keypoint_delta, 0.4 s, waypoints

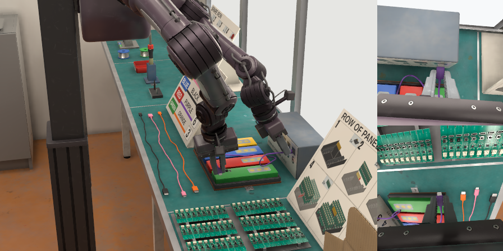R 76 816 1541, 11 95 28, -97 16 -18, 11. L 279 823 1676, 47 88 10, 20 0 -98, 15. Base. Camera 917, 0 41 91, 100 1 0

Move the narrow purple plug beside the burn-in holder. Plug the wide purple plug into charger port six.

R501500500489502498510499502 L514501503497499516503499487 B500500500
